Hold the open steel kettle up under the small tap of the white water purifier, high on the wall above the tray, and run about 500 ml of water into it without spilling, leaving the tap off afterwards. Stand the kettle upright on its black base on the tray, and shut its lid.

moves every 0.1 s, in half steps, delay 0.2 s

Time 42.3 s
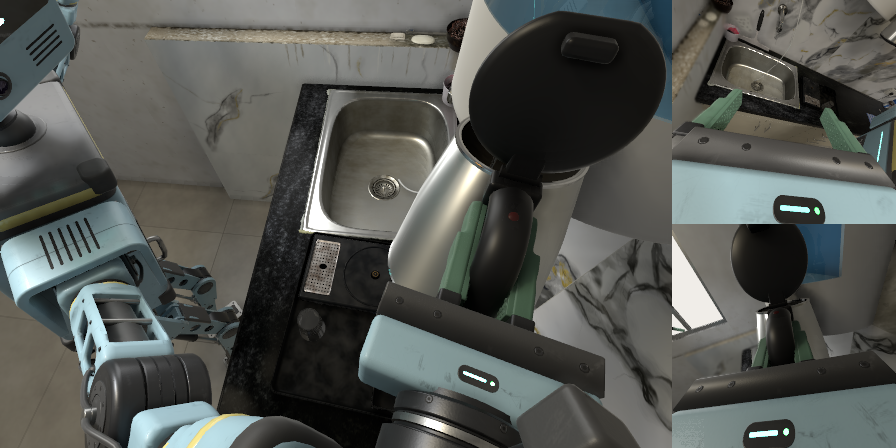C560 R524552284538506592592499462021e447597257 L385604489583545468478473406110e297640488

hold
hold
hold
hold
hold
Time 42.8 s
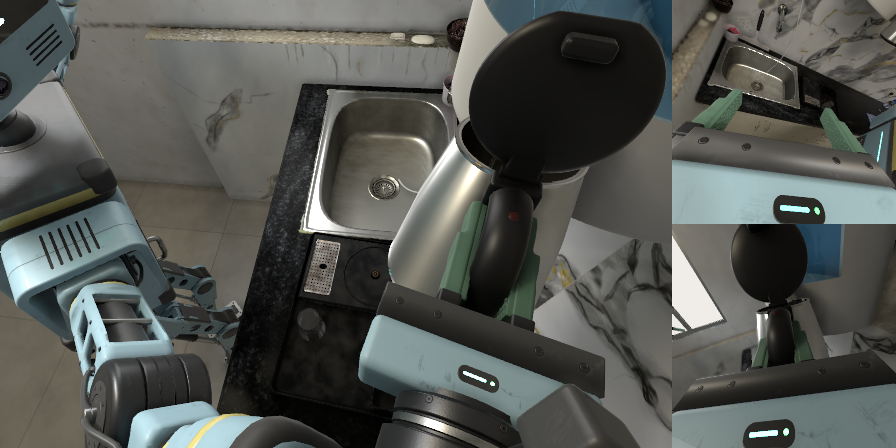C560 R524552284538506592592499462021e447597257 L385604489583545468478473406110e297640488

hold
hold
hold
hold
hold
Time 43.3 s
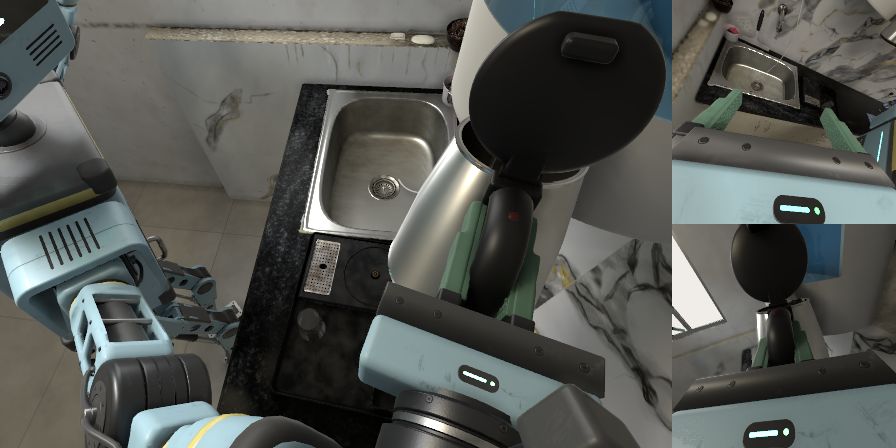C560 R524552284538506592592499462021e447597257 L385604489583545468478473406110e297640488

hold
hold
hold
hold
hold
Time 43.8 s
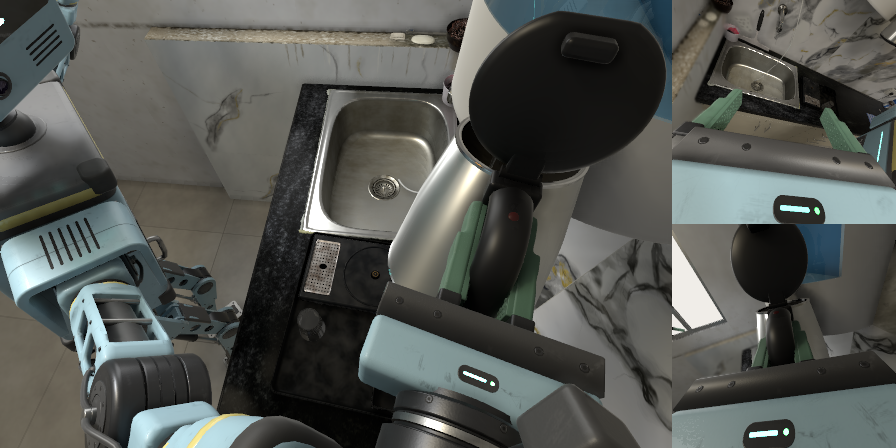C560 R524552284538506592592499462021e447597257 L385604489583545468478473406110e297640488

hold
hold
hold
hold
hold
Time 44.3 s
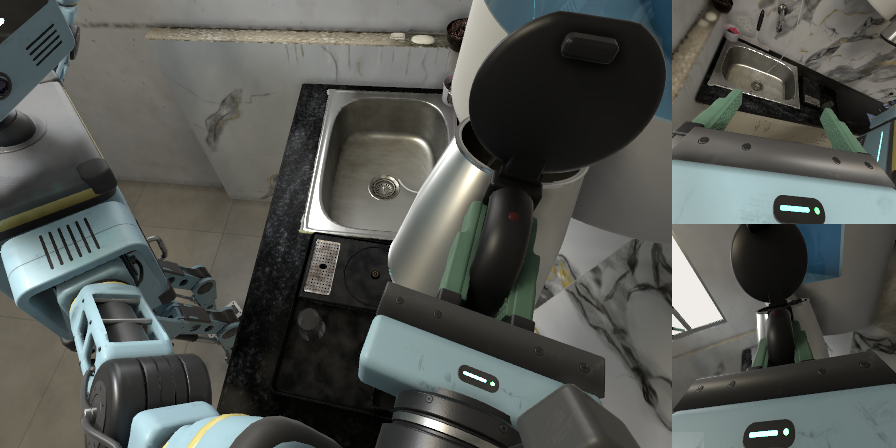C560 R524552284538506592592499462021e447597257 L385604489583545468478473406110e297640488

hold
hold
hold
hold
hold
